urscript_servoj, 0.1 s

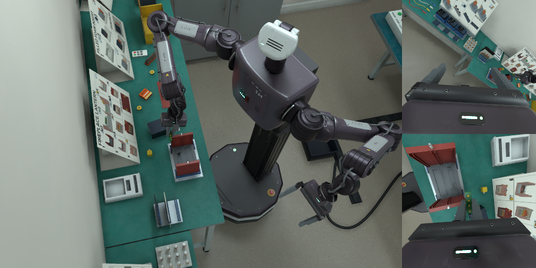R joints 87 62 -110 128 -61 -28 -91, 394 -199 188, 28 7 -96, 84 -49 21, 13. L joints 101 142 -64 139 -71 34 -68, 291 416 470, 66 -25 -70, 2 -93 36, 110. Torso joints 910. Base. Camera 780 498 1748, -28 -35 -89, -80 60 2
servoj([1.5195, 1.0850, -1.9180, 2.2393, -1.0614, -0.4818, -1.5937]) # right
rq_move(225) # right
servoj([1.7576, 2.4711, -1.1145, 2.4223, -1.2457, 0.5900, -1.1877]) # left
rq_move(0) # left
set_torso([0.910])
set_base([0.000, 0.000, 0.0000])

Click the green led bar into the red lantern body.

servoj([1.4950, 0.9157, -1.8689, 2.1356, -1.0913, -0.3352, -1.5465]) # right
rq_move(254) # right
servoj([1.7588, 2.4735, -1.1144, 2.4226, -1.2462, 0.5921, -1.1895]) # left
